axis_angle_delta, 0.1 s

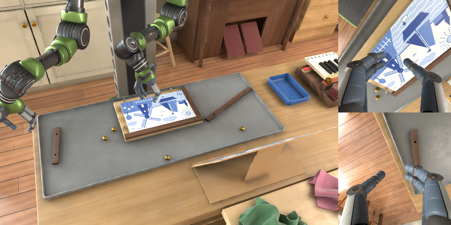R 485 -565 896, 0 3 -100, 31 95 3, 41, tips 0 -29 146, 12 29 147, -12 29 147. L 429 -76 841, 9 9 -99, 78 61 13, 39, tips 0 28 146, 12 -27 147, -12 -29 147. Base. Camera 1275 -333 1704, -63 26 -73, 35 94 4

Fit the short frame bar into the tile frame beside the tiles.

right position: 0.3 1.5 -1.1; rotation: 0.27 -0.16 0.95 1.6; gripper: 3.4; thumb: 0.0 0.3 0.0; index: 0.0 -0.4 0.0; middle: 0.0 -0.4 0.0
left position: 2.0 8.2 0.0; rotation: -0.25 0.34 -0.91 5.0; gripper: 3.1; thumb: 0.0 -0.3 0.0; index: 0.0 0.4 0.0; middle: 0.0 0.6 0.0
base: 0.0 0.0 0.0
